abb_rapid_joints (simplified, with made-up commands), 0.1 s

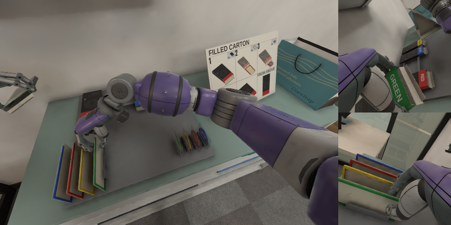R joints 87 17 -71 91 86 -59 -18, 435 132 88, -20 16 -97, 13 98 14, 14, tips 15 32 124, 24 61 125, 6 61 126, -10 41 65. L joints 105 40 -51 25 115 -91 -87, 627 333 190, 11 -32 -94, -32 89 -34, 84, tips 16 2 125, 24 -97 126, 6 -97 125, -10 -43 56. Torso joints 412. Base. Head -19 49. Camera 166 -25 489, 62 -21 -76, -32 -95 0
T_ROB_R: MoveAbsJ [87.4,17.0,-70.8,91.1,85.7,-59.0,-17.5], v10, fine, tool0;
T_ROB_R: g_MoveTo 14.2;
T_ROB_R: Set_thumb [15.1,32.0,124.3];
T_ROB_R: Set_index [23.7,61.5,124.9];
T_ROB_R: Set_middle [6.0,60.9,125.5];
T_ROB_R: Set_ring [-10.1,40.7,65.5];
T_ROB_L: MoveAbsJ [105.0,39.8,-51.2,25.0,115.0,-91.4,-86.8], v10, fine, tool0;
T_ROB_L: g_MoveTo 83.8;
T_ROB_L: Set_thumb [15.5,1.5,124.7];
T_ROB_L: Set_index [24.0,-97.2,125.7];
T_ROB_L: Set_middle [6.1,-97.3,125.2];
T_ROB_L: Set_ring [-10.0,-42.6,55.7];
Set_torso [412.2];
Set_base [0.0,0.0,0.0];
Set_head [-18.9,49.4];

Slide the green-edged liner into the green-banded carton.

T_ROB_R: g_MoveTo 13.2;
T_ROB_R: Set_thumb [15.1,33.1,124.3];
T_ROB_R: Set_middle [6.0,59.4,125.6];
T_ROB_R: Set_ring [-10.1,40.8,65.5];
T_ROB_L: g_MoveTo 68.8;
T_ROB_L: Set_thumb [15.3,-5.3,125.1];
T_ROB_L: Set_index [23.8,-92.6,126.5];
T_ROB_L: Set_middle [6.0,-94.9,125.0];
T_ROB_L: Set_ring [-10.0,-42.7,55.6];
Set_base [-0.1,-0.1,0.0];
